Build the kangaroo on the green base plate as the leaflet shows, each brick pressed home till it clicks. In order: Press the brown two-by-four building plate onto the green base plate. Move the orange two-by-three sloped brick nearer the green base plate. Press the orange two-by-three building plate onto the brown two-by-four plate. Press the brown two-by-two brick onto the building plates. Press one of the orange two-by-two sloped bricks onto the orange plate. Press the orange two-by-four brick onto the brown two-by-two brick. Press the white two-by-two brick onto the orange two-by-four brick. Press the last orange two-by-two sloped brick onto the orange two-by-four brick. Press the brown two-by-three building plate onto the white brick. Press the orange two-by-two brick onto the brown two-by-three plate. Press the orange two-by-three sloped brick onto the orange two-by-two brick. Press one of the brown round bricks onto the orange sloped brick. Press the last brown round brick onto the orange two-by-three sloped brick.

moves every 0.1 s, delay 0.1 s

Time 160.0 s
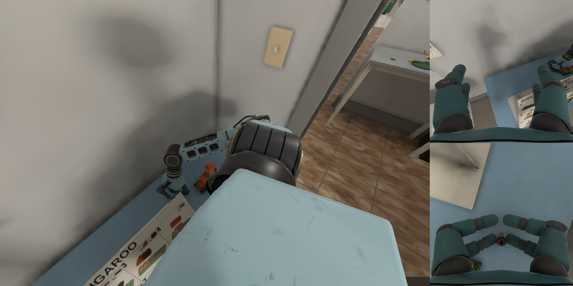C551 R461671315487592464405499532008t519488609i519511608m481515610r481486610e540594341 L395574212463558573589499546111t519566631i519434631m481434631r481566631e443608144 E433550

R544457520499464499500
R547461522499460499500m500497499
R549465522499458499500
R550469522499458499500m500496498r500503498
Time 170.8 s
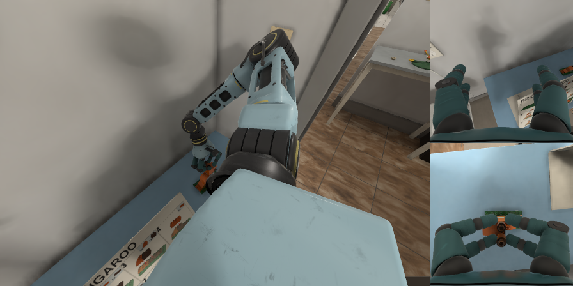C551 R498651336525592472428498430009t519487609i519513609m481513609r481486609e540548351 L395574212463558573589499546111t519566631i519434631m481434631r481566631e443608144 E433550

R502505499
R501505499
R501505499
R501506499
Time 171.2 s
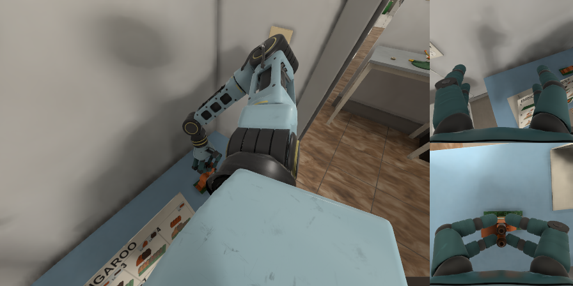C551 R499653336525593472428498430009t519487609i519513609m481513609r481487609e541549351 L395574212463558573589499546111t519566631i519434631m481434631r481566631e443608144 E433550

R501507499r500506497
R502508499
Rr500506498
Rm500495499
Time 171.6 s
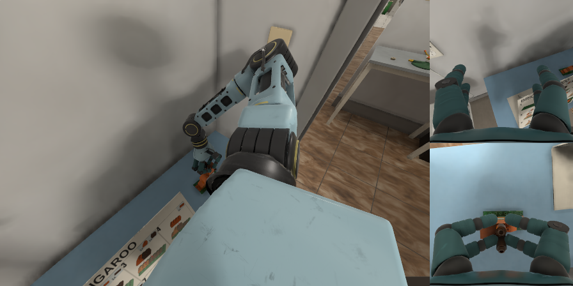C551 R498654337524593472428498430009t519487609i519513609m481512608r481487607e541551351 L394574212463558573589499546111t519566631i519434631m481434631r481566631e443608144 E433550

hold
Rm500495500r500506500
hold
Rt500493501i500507500m500502501r500499501
R501501499500500500500t500491500i500509500m500506500r500494501
R501499500t500492500m500508501r500492501
